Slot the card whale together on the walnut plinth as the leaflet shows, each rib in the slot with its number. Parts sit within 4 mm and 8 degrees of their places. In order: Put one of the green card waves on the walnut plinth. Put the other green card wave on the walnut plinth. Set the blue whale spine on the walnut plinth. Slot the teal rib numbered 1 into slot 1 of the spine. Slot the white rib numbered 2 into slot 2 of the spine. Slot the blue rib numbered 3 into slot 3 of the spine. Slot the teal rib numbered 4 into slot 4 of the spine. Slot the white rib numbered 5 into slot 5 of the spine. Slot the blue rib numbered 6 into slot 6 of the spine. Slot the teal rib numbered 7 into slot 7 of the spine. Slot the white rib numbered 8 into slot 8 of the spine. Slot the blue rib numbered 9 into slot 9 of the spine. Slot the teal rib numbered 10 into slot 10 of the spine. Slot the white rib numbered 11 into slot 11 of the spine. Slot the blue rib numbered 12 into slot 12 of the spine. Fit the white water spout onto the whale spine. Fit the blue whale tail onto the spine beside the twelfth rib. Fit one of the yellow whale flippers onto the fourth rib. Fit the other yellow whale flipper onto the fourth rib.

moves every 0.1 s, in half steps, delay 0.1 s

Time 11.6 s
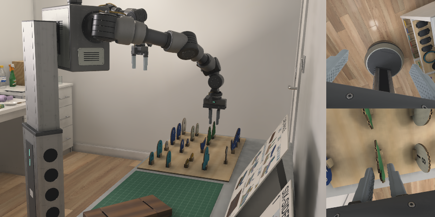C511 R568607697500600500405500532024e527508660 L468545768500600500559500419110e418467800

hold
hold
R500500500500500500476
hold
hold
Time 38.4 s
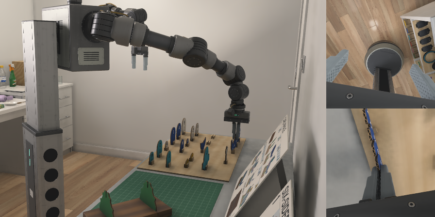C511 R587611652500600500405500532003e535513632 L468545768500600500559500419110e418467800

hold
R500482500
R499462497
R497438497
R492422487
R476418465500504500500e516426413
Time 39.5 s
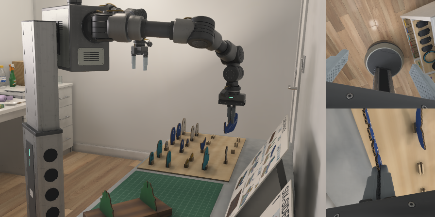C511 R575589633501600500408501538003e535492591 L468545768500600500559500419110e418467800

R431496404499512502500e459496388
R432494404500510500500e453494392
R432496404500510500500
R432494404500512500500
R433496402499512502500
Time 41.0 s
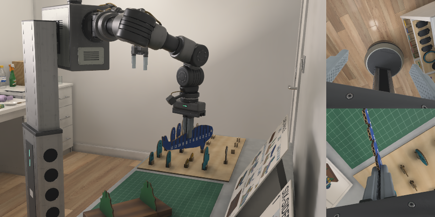C511 R522585557500600500423500564003e473490527 L468545768500600500559500419110e418467800

R436494405500512500500
R434494405498510499500e409490483
R434494405498510499500e411494488
R432494404500512500500
R432494406500512500500
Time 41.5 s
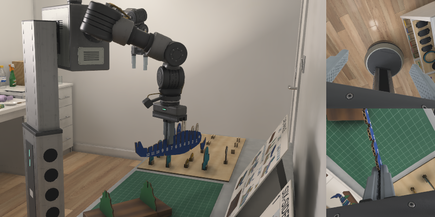C511 R505583532500600500430500571003e449487523 L468545768500600500559500419110e418467800

R434494407500510500500
R434496405498510499500
R434496405498512499500e451492503
R434494405500512500500e459496503
R434494405500510500500
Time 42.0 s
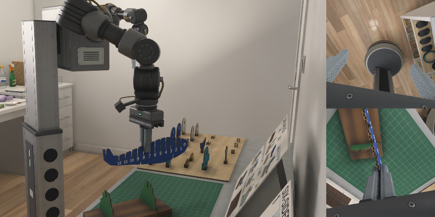C511 R487582507500600500437500578003e435483524 L468545768500600500559500419110e418467800

R434496405499510502500
R437502410497510501500
R446512421498510499500
R466526451
R489536482
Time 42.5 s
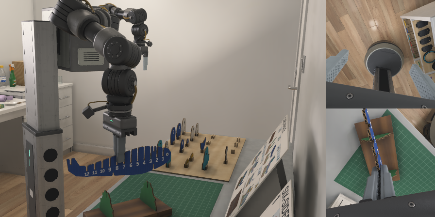C511 R471583484500600500445500583003e434485524 L468545768500600500559500419110e418467800

R500526500
R501510503
hold
hold
R496506501500502500500
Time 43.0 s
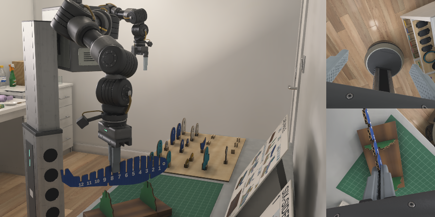C511 R471588483500600500445500583003e435488523 L468545768500600500559500419110e418467800

R494512500
R496516499
R500520500
R500530500
R500538500
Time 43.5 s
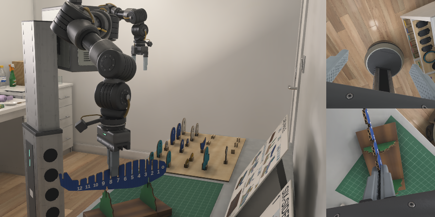C511 R470592483500600500445500584003e435491523 L468545768500600500559500419110e418467800

R500534500
R502526501
R500514500
hold
R497500501
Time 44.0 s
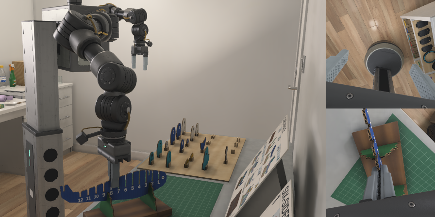C511 R470599483500600500445500584003e437496523 L468545768500600500559500419110e418467800

hold
R500500500500500500517
hold
R500500500
hold
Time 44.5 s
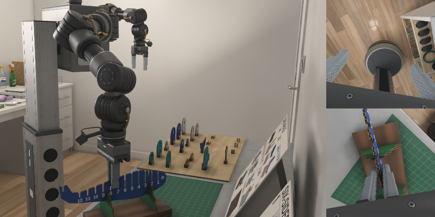C511 R470599483500600500445500584020e436496523 L468545768500600500559500419110e418467800

hold
hold
R500482500
R500464500
R501444504
R505438516500498500500
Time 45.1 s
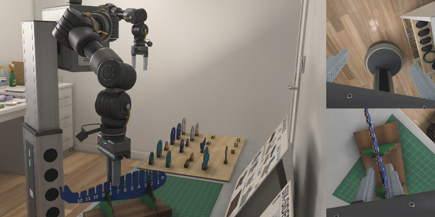C511 R470594483500600500445500584020e435490523 L468545768500600500559500419110e418467800

R517456550500492500500
R530482583502486501504
R538500603502482501500e476500503
R539508605500480500500e485510501
R539512605500480500500e503508499
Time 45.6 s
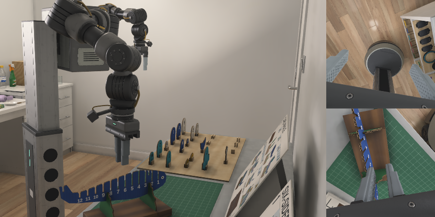C511 R476587501500600499437500578024e429486524 L468545768500600500559500419110e418467800

R538514607502482501500e514510496
R537514605502482501500
R540512608502482501500
R540510608501482498500
R540512608501482498500
